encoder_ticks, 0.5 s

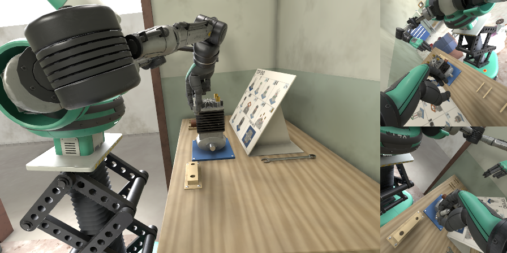R joints 107 49 -86 113 125 -70 -44, 375 -43 208, 0 0 -100, -29 96 0, 13, tips 15 33 124, 24 62 125, 5 60 124, -10 43 56, -22 41 51. L joints 114 66 -86 77 132 -110 -83, 442 345 282, 0 0 -100, 34 94 0, 20, tips 15 -30 124, 24 -65 126, 7 -64 125, -10 -40 66, -21 -39 59. Torso joints 248. Base. Camera 374 -680 347, -4 95 -30, 100 1 -9
3261,2602,1065,3334,3473,1253,1543,13,15,33,124,24,62,125,5,60,124,-10,43,56,-22,41,51,3339,2795,1072,2927,3554,791,1104,20,15,-30,124,24,-65,126,7,-64,125,-10,-40,66,-21,-39,59,248,0,0,2048

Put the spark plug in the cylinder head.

3289,2305,1103,3035,3541,1138,1423,0,19,50,119,22,50,121,5,56,123,-10,43,56,-21,41,51,3339,2796,1072,2927,3554,792,1104,20,15,-30,125,24,-65,126,7,-64,125,-10,-40,66,-21,-39,59,249,0,0,2048
